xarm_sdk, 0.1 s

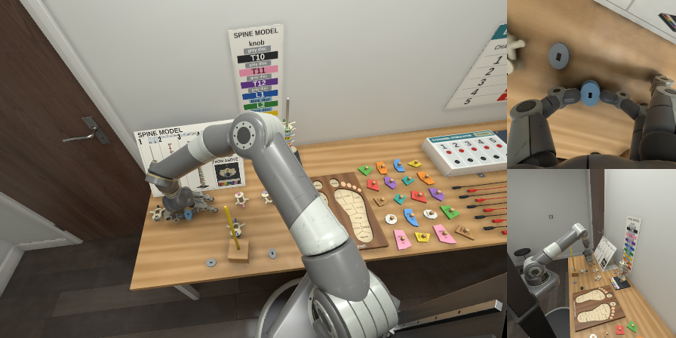R 680 22 10, -1 -2 -100, -44 -90 2, 29, tips 0 -29 158, 30 107 170, 0 23 160, -30 106 171. Base. Camera 122 156 858, 46 -44 -77, -76 -64 -8
arm.set_servo_cartesian([680.3, 22.0, 10.2, 178.6, 0.0, -25.8])
arm.set_gripper_position(164)
arm.move_thumb(0.0, -29.5, 158.0)
arm.move_index(30.3, 107.4, 170.4)
arm.move_middle(0.0, 23.3, 160.2)
arm.move_ring(-30.3, 106.0, 170.5)
base.move(0.0, 0.0, 0.0)

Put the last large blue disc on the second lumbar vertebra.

arm.set_servo_cartesian([680.4, 22.0, 11.1, 178.8, 0.0, -25.8])
arm.set_gripper_position(83)
arm.move_thumb(0.0, -25.9, 156.8)
arm.move_index(30.3, 103.4, 172.6)
arm.move_middle(0.0, 17.9, 157.5)
arm.move_ring(-30.3, 99.3, 174.6)
base.move(0.2, 0.0, 0.0)
